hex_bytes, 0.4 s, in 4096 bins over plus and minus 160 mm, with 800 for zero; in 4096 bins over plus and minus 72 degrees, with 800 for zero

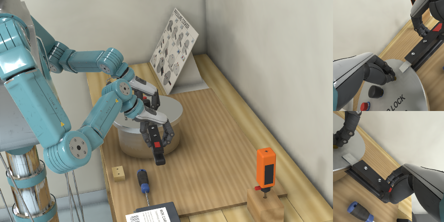R -91 836 1388, 0 100 0, 98 0 17, 27, tips 16 25 124, 22 66 126, 4 66 124. L -123 824 1563, 1 100 0, -100 1 -4, 0, tips 16 -44 124, 24 -52 125, 6 -53 125. Base. Camera 994, -3 46 88, 100 7 0

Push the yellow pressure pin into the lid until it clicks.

800800800800800800E068008008008008008008008008007F780D84F800800800FEC800800800800800800800800800800800800
